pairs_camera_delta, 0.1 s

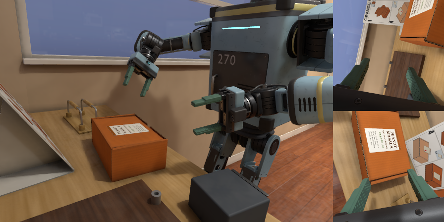R -115 -83 754, -29 89 -36, -68 -45 -58, 69. L 80 17 530, -95 22 -24, 10 91 41, 70. Base. Camera 346, 7 -95 -29

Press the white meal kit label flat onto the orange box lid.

done
